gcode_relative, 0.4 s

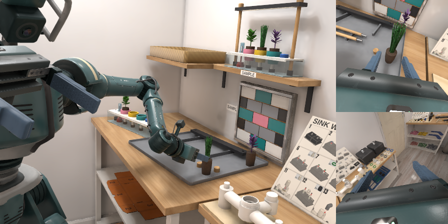R 480 -304 424, 91 7 -40, 8 -100 0, 110. L 396 483 87, 39 82 -43, 91 -43 0, 58. Base. Camera 739 -576 517, -40 89 -24, 90 42 5

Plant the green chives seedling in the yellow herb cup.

T2 G91 G1 X1.4 Y0.8 Z-0.2
